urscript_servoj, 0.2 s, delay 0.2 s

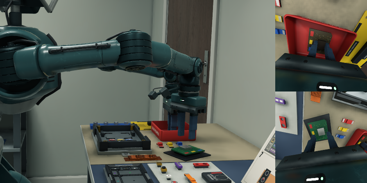R joints 101 23 -109 74 -76 79 22, 549 -125 65, -1 0 -100, -45 89 0, 38. L joints 87 19 -95 65 89 -84 -132, 569 106 21, 0 0 -100, -1 100 0, 25. Torso joints 285. Base. Camera 160 -1318 371, 19 97 -14, 98 -19 3
servoj([1.7549, 0.3977, -1.9011, 1.2907, -1.3290, 1.3791, 0.3778]) # right
rq_move(168) # right
servoj([1.5181, 0.3254, -1.6541, 1.1429, 1.5615, -1.4582, -2.3063]) # left
rq_move(198) # left
set_torso([0.285])
set_base([0.000, 0.000, 0.0000])

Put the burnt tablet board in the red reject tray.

servoj([1.7255, 0.3937, -1.9112, 1.2913, -1.3479, 1.3495, 0.3846]) # right
servoj([1.5177, 0.3262, -1.6533, 1.1434, 1.5617, -1.4578, -2.3070]) # left
rq_move(167) # left
